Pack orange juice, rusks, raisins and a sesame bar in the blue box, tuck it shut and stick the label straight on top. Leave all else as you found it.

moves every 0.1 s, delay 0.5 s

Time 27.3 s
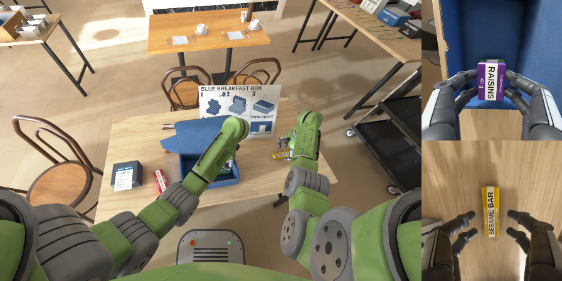C557 R598696362500600500521500402055t518464647i518536646m482536646r482464646e567622291 L512684340486599498483500599042t518528646i518470646m482470646r482528646e474631280 E500557

L499507499t500495499i500507499m500506499r500495499
L498503499500500500500t500501500i500499500m500499500r500501500
Lt500501500i500499500r500501500
Lt500502500i500498500m500498500r500501500
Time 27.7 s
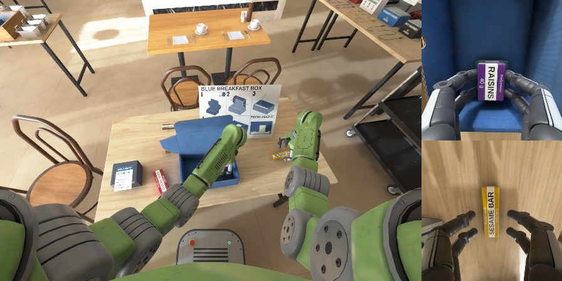C557 R598696361500600500521500402055t518464647i518536646m482536646r482464646e567622291 L512696340486599498483500599042t518528646i518470646m482470646r482528646e474634280 E500557

Lt500502500i500498500m500498501r500502501
Lt500506500i500495500m500494501r500506501
Lt500507500i500494500m500491501r500510501
Lm500489501r500511501
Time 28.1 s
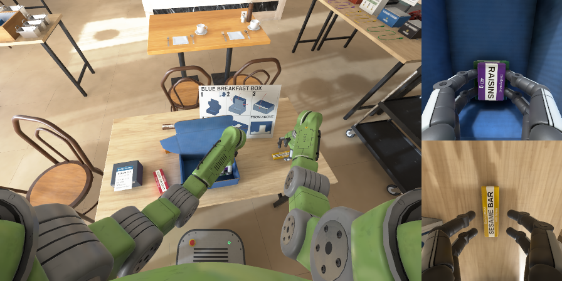C557 R598696362500600500521500402055t518464647i518536646m482536646r482464646e568622292 L512698341487599498483500599045t518530647i518469646m482469646r482530646e474634280 E500557

Li500498500m500488501r500512501
Lm500489502r500505501
Lm500490502r500499500
L498501497
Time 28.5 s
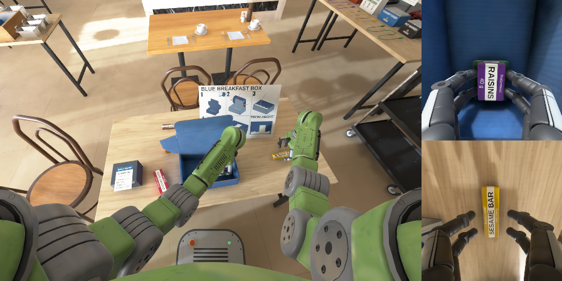C557 R598696362500600500521500402055t518464647i518536646m482536646r482464646e567622291 L512698341487599498483500599053t518534647i518465646m482467645r482531646e474634280 E500557

L499491498m500501500r500497500
L499478499m500507500
L498463499
L495454497t500504500i500496500m500502500r500503500
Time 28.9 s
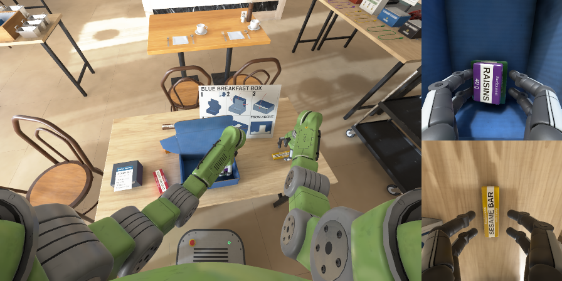C557 R598696362500600500521500402055t518464647i518536646m482536646r482464646e567622291 L512698341487599498483500598060t518538647i518462646m482458646r482542647e474634280 E500557

L483458491500500498500r500504500
L468467484501499496500
L455481479501499495500
R499498499 L448492476502499494500
